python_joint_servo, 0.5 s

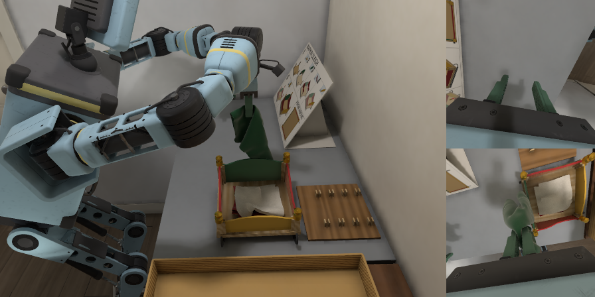R joints 139 24 -91 79 -74 98 -110, 565 -117 1035, 1 3 -100, -22 -97 -3, 8. L joints 122 41 -84 90 91 -96 -54, 566 236 921, 0 -1 -100, -98 22 0, 50. Torso joints 353. Base. Camera 351 -964 1527, 12 81 -58, 98 -20 -7
right.servo_j([2.433, 0.416, -1.588, 1.386, -1.291, 1.710, -1.925])
right.gripper.move(0.008)
left.servo_j([2.135, 0.717, -1.474, 1.572, 1.596, -1.682, -0.936])
left.gripper.move(0.050)
torso.move(0.353)
base.move(0.000, 0.000, 0.000)

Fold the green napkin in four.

right.servo_j([2.397, 0.626, -1.569, 1.526, -1.286, 1.631, -1.988])
right.gripper.move(0.005)
left.servo_j([2.131, 0.716, -1.476, 1.571, 1.594, -1.679, -0.936])
torso.move(0.355)
